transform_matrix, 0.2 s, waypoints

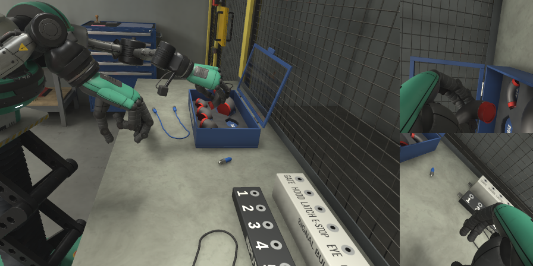R 466 -165 195, 0 1 -100, 90 43 0, 38, tips 16 20 124, 23 74 125, 6 73 125, -10 40 66, -21 39 60. L 611 232 155, 28 61 -74, -96 25 -16, 18, tips 14 -35 122, 25 -69 126, 6 -69 127, -10 -43 56, -22 -42 51. Base. Camera 684 -641 462, -12 89 -45, 99 16 5
right matrix: -0.428 0.904 0.002 0.466 0.904 0.428 0.006 -0.165 0.004 0.005 -1.000 0.195; gripper: 0.038; thumb: 0.016 0.020 0.124; index: 0.023 0.074 0.125; middle: 0.006 0.073 0.125; ring: -0.010 0.040 0.066; little: -0.021 0.039 0.060
left matrix: -0.090 -0.955 0.282 0.611 -0.748 0.252 0.613 0.232 -0.657 -0.156 -0.738 0.155; gripper: 0.018; thumb: 0.014 -0.035 0.122; index: 0.025 -0.069 0.126; middle: 0.006 -0.069 0.127; ring: -0.010 -0.043 0.056; little: -0.022 -0.042 0.051
base: 0.000 0.000 0.000

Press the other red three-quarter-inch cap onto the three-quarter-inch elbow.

right matrix: -0.429 0.903 0.002 0.466 0.903 0.429 0.005 -0.165 0.004 0.004 -1.000 0.195; gripper: 0.039; thumb: 0.015 0.020 0.124; middle: 0.006 0.075 0.126; ring: -0.010 0.040 0.065; little: -0.022 0.040 0.059
left matrix: 0.030 -0.977 0.213 0.624 -0.862 0.083 0.501 0.267 -0.507 -0.198 -0.839 0.151; gripper: 0.004; thumb: 0.017 -0.064 0.109; index: 0.022 -0.051 0.121; middle: 0.006 -0.052 0.121
